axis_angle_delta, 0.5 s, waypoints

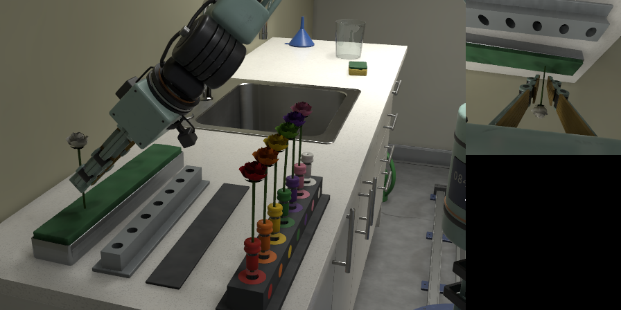R 1064 42 121, 52 -47 -71, 67 74 0, 22. Base. Camera 1194 1057 562, -35 -86 -38, -93 37 0

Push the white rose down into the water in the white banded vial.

position: 0.4 -0.4 -0.5; rotation: 0.05 -0.85 0.52 0.3
base: 0.0 0.0 0.0
